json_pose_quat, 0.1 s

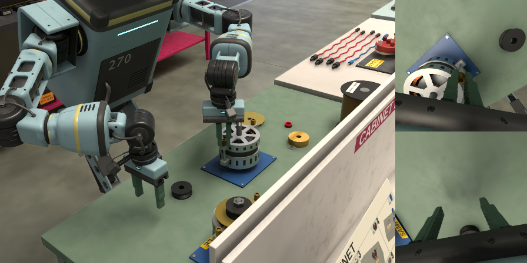R 497 -318 62, 0 0 -100, -100 -1 0, 68. L 544 -63 121, 0 0 -100, -79 -61 0, 12. Base. Camera 1195 -890 784, -58 64 -51, 76 65 -5
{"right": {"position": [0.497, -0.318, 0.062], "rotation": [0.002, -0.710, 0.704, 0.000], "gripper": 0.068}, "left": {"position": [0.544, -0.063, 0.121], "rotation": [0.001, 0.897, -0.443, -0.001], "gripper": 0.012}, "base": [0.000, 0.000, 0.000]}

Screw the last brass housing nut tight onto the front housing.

{"right": {"position": [0.496, -0.318, 0.062]}, "left": {"position": [0.544, -0.063, 0.122], "rotation": [0.005, 0.893, -0.451, -0.003], "gripper": 0.000}}
